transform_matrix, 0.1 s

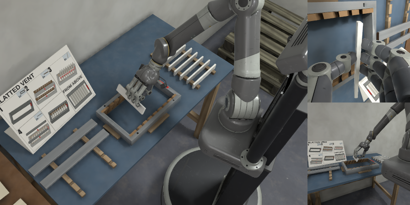R 502 66 125, 18 59 -79, 35 71 61, 3, tips 0 -15 175, 30 11 178, 0 11 178, -30 11 178. Camera 76 880 1392, 22 -54 -81, -89 -46 6
matrix: -0.921 0.348 0.177 0.502 0.383 0.715 0.586 0.066 0.078 0.607 -0.791 0.125; gripper: 0.003; thumb: 0.000 -0.015 0.175; index: 0.030 0.011 0.178; middle: 0.000 0.011 0.178; ring: -0.030 0.011 0.178

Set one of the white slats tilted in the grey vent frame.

matrix: -0.968 0.212 0.134 0.495 0.248 0.723 0.645 0.109 0.039 0.657 -0.753 0.116; gripper: 0.000; thumb: 0.000 0.013 0.160; index: 0.030 -0.004 0.171; middle: 0.000 -0.003 0.171; ring: -0.030 -0.004 0.171
